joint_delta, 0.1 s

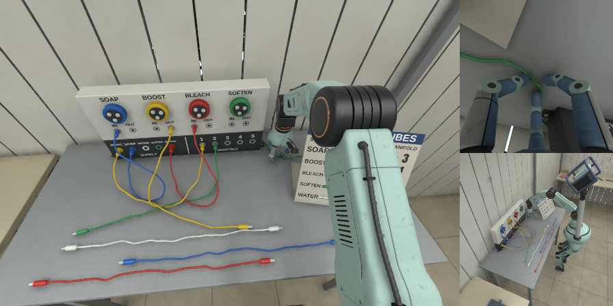R joints 5 48 73 0 50 -82, 600 -52 15, 2 -1 -100, 21 98 0, 27, tips 0 -22 147, 18 10 146, -19 11 146. Torso joints 278. Base. Head -6 49. Camera 50 201 676, 66 -7 -75, -10 -99 0

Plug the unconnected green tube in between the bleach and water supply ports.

R476461587497458545504t500500500i504502502m500500500 B500500500
